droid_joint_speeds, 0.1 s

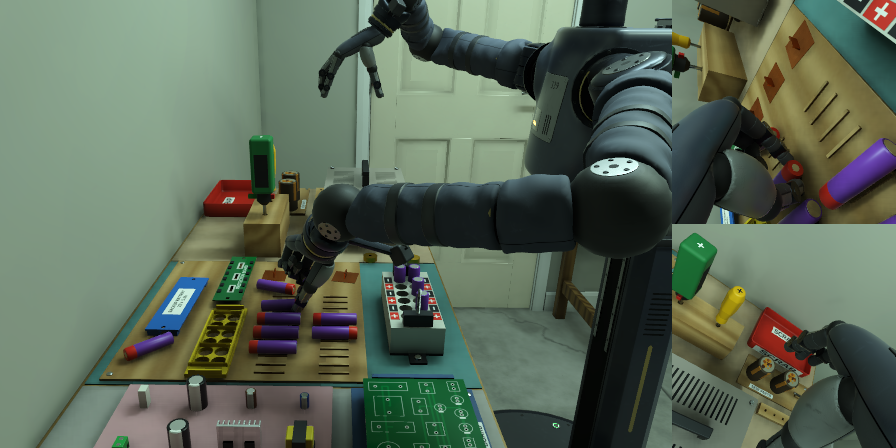R joints 100 47 -71 121 -106 98 -110, 485 -155 287, 0 0 -100, 100 0 0, 96, tips 15 -12 123, 21 106 124, 4 106 125, -13 107 122, -28 104 102. L joints 62 66 -76 97 105 -44 -79, 547 278 19, 40 2 -92, -5 100 0, 6, tips 15 -31 125, 16 -60 126, 6 -44 68, -10 -40 60, -21 -40 54. Torso joints 687. Base. Camera 443 1026 430, 6 -93 -35, -100 -6 1

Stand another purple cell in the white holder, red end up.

[0.00, 0.00, 0.00, 0.00, 0.00, 0.00, 0.00, 0.00, 0.000, 0.000, 0.000, 0.000, 0.000, 0.000, 0.000, 0.000, 0.000, 0.000, 0.000, 0.000, 0.000, 0.000, 0.000, 0.00, 0.00, 0.00, 0.00, 0.00, 0.00, 0.00, 1.00, 0.000, 0.000, 0.000, 0.000, 0.000, 0.000, 0.000, 0.000, 0.000, 0.001, -0.012, 0.007, -0.002, 0.000, 0.010, 0.000, 0.000, 0.000, 0.00]
